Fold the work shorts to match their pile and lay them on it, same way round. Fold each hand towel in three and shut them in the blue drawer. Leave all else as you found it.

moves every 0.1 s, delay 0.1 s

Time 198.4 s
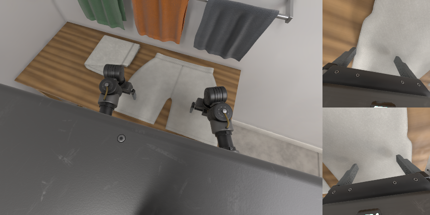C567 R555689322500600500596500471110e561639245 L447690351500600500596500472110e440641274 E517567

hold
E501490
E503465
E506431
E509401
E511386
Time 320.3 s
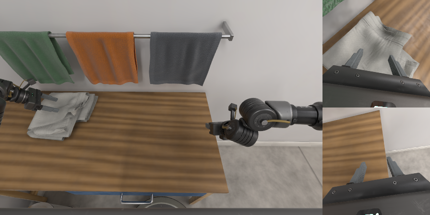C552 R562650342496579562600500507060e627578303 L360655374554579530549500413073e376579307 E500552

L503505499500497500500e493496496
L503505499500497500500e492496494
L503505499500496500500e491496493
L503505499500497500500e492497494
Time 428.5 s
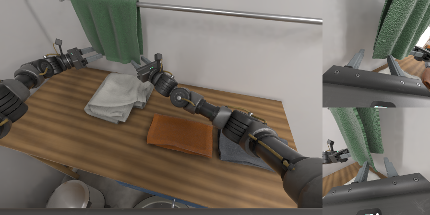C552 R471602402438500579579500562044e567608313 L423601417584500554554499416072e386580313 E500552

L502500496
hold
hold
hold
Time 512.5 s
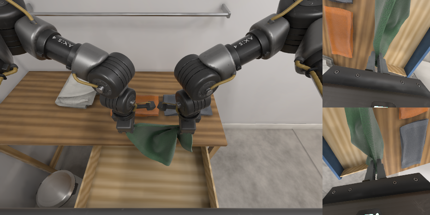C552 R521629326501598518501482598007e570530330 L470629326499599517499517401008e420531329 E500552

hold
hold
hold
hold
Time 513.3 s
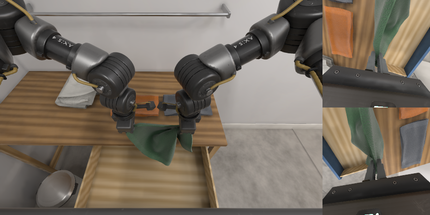C552 R521629326501598518501482598007e570530329 L470629326499599517499517401008e420531328 E500552

B466500500
B453500500
B446500500
B445500500
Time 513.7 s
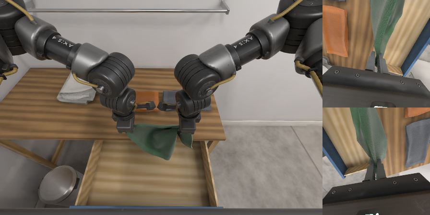C552 R521629325501599517501483599006e570530325 L470629326500599516499516401008e420531324 E500552

B453500500
B467500500
B485500500
hold
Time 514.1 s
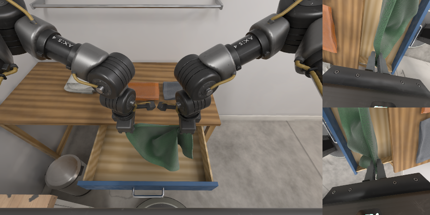C552 R521628327501598518501482598007e570530332 L470628327499598517499517402008e420531331 E500552

hold
hold
hold
hold
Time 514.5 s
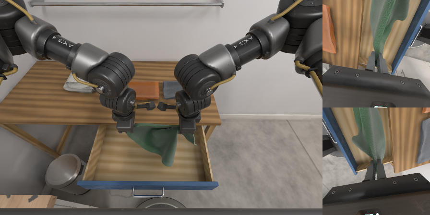C552 R521629326501599517501483599007e570530329 L470629326499599516499516401008e420531328 E500552

hold
hold
hold
hold
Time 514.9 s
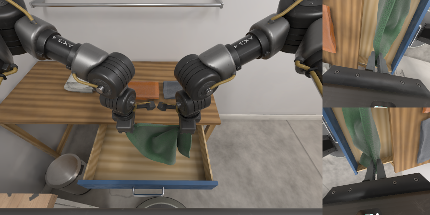C552 R521629326501598518501482598007e570530330 L470629326499599517499517401008e420531329 E500552

hold
hold
R501500501500500503500 L501495500
R501500503500500506500 L502490502500500499500
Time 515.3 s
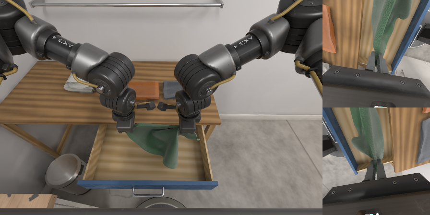C552 R521629326500598518501482598007e571530330 L470629326499599517499517401008e420530329 E500552

R503501505499500510500 L504484503501500498500
R503500505499500513500 L505480504501500497500
R502500505498500515500 L506477504502500497500
R501500504498500515500 L506477504501499497500
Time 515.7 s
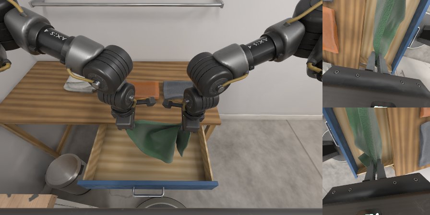C552 R521629328486598516503484599007e586535328 L472622328503598518500518402008e418525327 E500552

R499501505499500514500 L505477504501499497500
R498501505499500514500 L505479504501500497500
R497501505499500515500 L505479504502500497500
R496500504499501515500 L505479504501500498500
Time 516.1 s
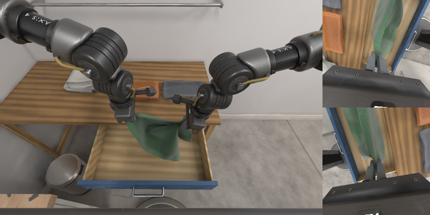C552 R521629330467593515506487599006e602543324 L474613329507598519501519402008e415520325 E500552

R495500504499501515500 L505478504501500498500
R495501504499501515500 L505479504501501498500e495485493
R494501504500501515500 L505479504501501497500e494485492
R493501504500502515500 L505479504501500497500
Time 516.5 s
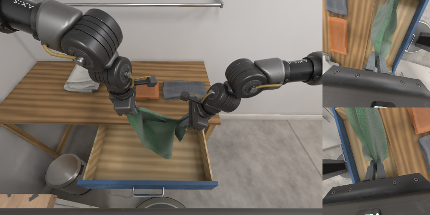C552 R519630331449585514509489599006e614553318 L476605331510597521501521402008e413514322 E500552

R493501504500502515500e521523484 L505480504501500497500
R493501504499501515500 L504482504501500497500
R492502504500501515500 L505482505501500497500
R491502504500502514500 L505482505501500497500
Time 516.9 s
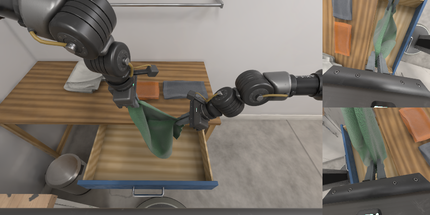C552 R515630333433573515512492599006e622562312 L478598332514597522501522402008e411510320 E500552

R490503504500503514500 L504482505501501498500
R489502504500502514500 L504483505502501498500
R487503503500502515500 L504484504502500497500
R487503503500502514500 L504484504501500497500
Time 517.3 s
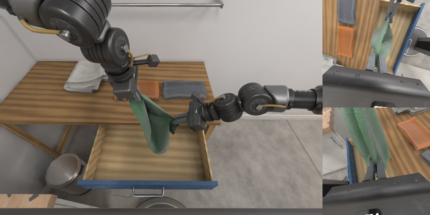C552 R511630335420558517516494598006e624572308 L481592334517596523500523403008e410508318 E500552

R487504504501503514500 L504486505501500497500
R487504504501503514500 L505487505501500497500
R486504504501503514500 L505488505502500497500
R486503504501503514500e493526494 L505488504502501497500
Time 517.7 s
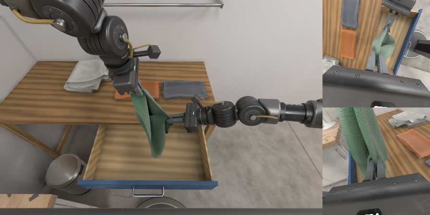C552 R505630336411541520520496598006e624583304 L483587336521595524501524403006e409506317 E500552

R484502503501503515500 L505489504501501497500
R483503503501502514500 L505491504501501497500
R485503503501502511500 L504491504
R489502502501502508500 L503493502501500498500
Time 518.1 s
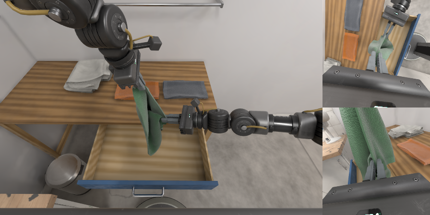C552 R499630338405523523523499597006e620593302 L485583338524594525501526403006e408506316 E500552

R495502501500501505500
hold
hold
hold
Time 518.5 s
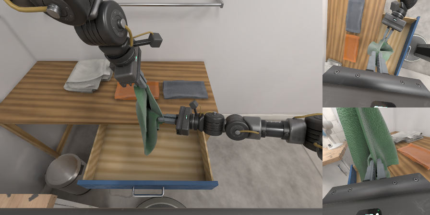C552 R497630339404517524524500597006e619595301 L485582338525593525501526403006e408506316 E500552

hold
hold
hold
hold
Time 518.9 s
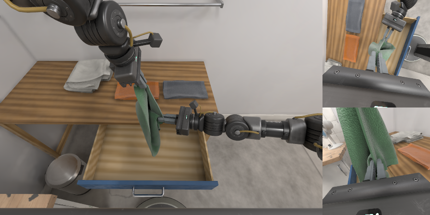C552 R497630339404517524525500597006e619595301 L485582338525593525501526403006e408506316 E500552

hold
hold
hold
hold
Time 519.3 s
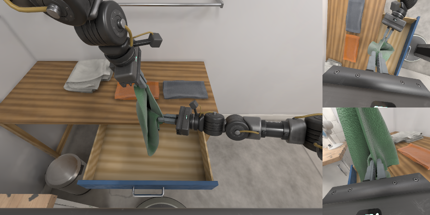C552 R497630339404517524525500597006e619595301 L485582338525593525501526403006e408506316 E500552

hold
hold
hold
hold
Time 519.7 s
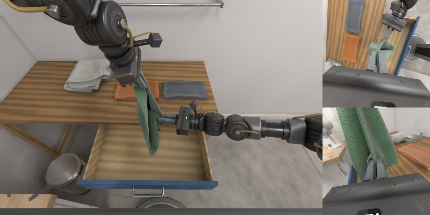C552 R497630339404517524525500597006e619595301 L485582338525593525501526403006e408506316 E500552

hold
hold
hold
hold
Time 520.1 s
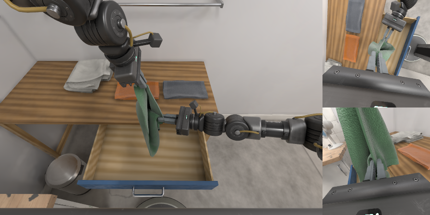C552 R497630339404517524525500597006e619595301 L485582338525593525501526403006e408506316 E500552

hold
hold
hold
hold
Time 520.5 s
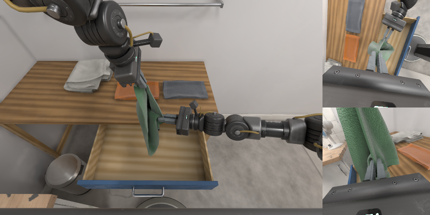C552 R497630339404517524525500597006e619595301 L485582338525593525501526403006e408506316 E500552

hold
hold
hold
hold
hold
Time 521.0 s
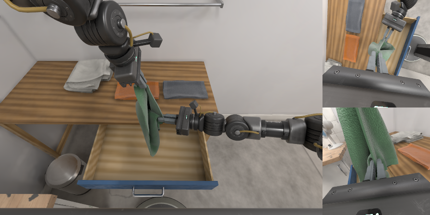C552 R497630339404517524525500597006e619595301 L485582338525593525501526403006e408506316 E500552

R495502499
R490502499
R487503499 L499498500
R488503499
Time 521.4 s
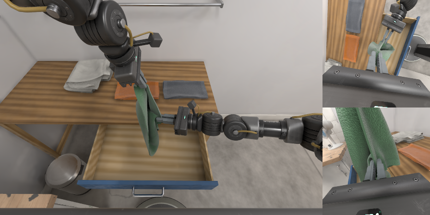C552 R494630338404517524524500597006e616596302 L485582338525593525501526403006e408506316 E500552

R488502499
R489501499500500500515
R492501499
hold
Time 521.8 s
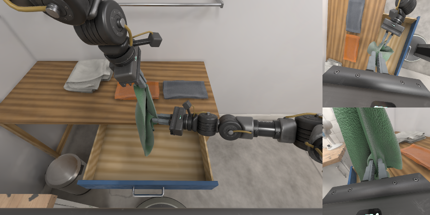C552 R490631338404517524525500597021e613598304 L485582338525593526501526403006e408505316 E500552

hold
hold
hold
hold
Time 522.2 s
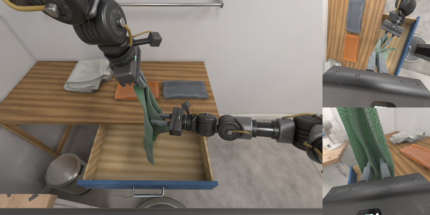C552 R490631338404517524525500597021e613598304 L485582338525593526501526403006e408505316 E500552

hold
hold
hold
hold
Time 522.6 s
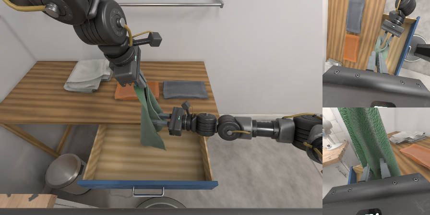C552 R490631338404517524525500597021e613598304 L485582338525593525501526403006e408505316 E500552

hold
hold
hold
R500500500
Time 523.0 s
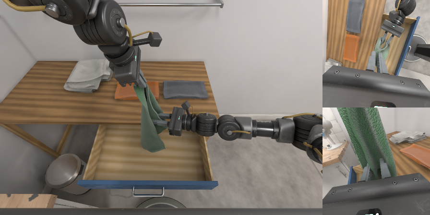C552 R490631338404517524525500597021e613598304 L485582338525593525501526403006e408505316 E500552

hold
hold
hold
hold
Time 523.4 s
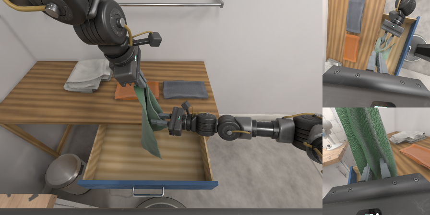C552 R490631338404517524525500597021e613598304 L485582338525593525501526403006e408505316 E500552

hold
hold
hold
hold
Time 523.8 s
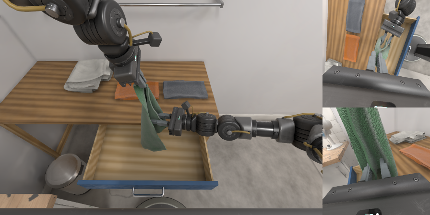C552 R490631338404517524525500597021e613598304 L485582338525593525501526403006e408505316 E500552

hold
hold
hold
hold
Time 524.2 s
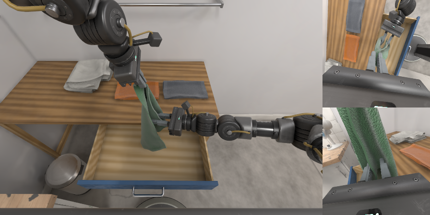C552 R490631338404517524525500597021e613598304 L485582338525593525501526403006e408505316 E500552

hold
hold
hold
hold
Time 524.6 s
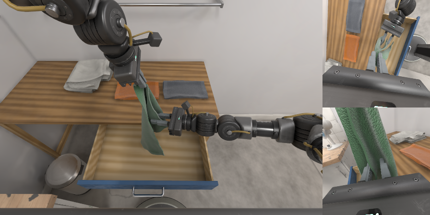C552 R490631338404517524525500597021e613598304 L485582338525593525501526403006e408505316 E500552

hold
hold
hold
hold
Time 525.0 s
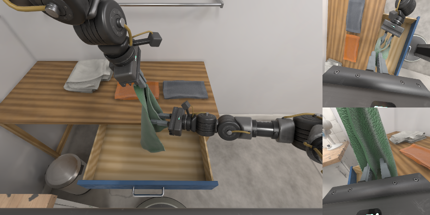C552 R490631338404517524525500597021e613598304 L485582338525593525501526403006e408505316 E500552

hold
hold
hold
hold
